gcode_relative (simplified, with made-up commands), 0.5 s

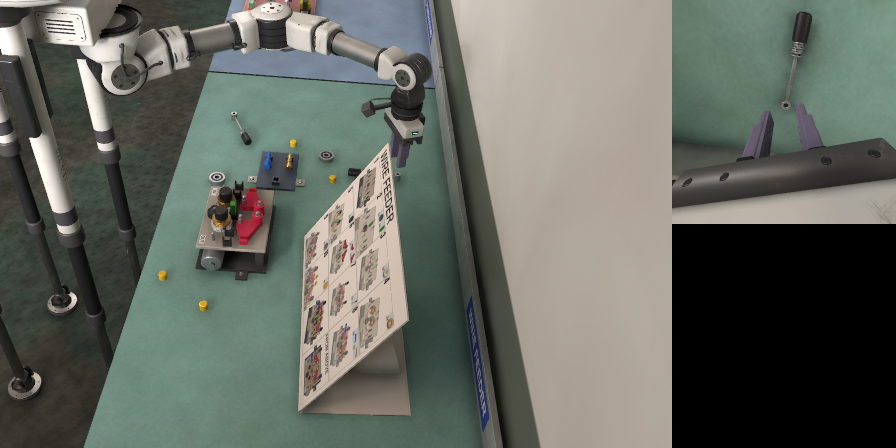R 866 -15 72, 0 -1 -100, -36 93 -1, 29. Base. Camera 712 -1241 1016, 1 72 -69, 100 4 7

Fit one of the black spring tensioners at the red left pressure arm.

G91 G1 X5.9 Y5.4 Z-1.8 A0.3 B0.2 C-0.6 S29.4
